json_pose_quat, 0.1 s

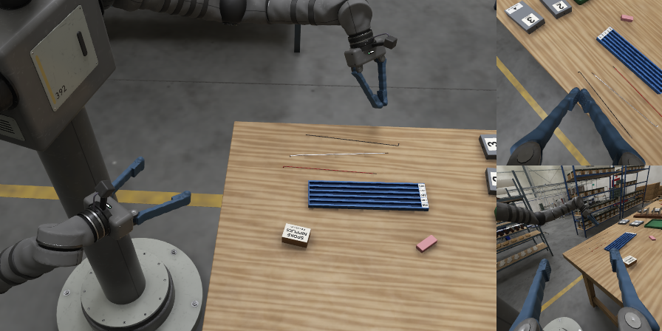R 375 -127 222, 30 93 -20, 95 -32 -4, 124. L 723 408 90, 46 -33 -82, -57 -82 1, 0. Camera 861 -740 1113, -28 60 -75, 92 38 -4
{"right": {"position": [0.375, -0.127, 0.222], "rotation": [0.382, -0.637, -0.442, -0.503], "gripper": 0.124}, "left": {"position": [0.723, 0.408, 0.090], "rotation": [0.095, 0.911, -0.286, 0.283], "gripper": 0.000}}

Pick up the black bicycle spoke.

{"right": {"position": [0.375, -0.127, 0.223]}, "left": {"position": [0.743, 0.409, 0.077], "rotation": [0.087, 0.912, -0.282, 0.286]}}
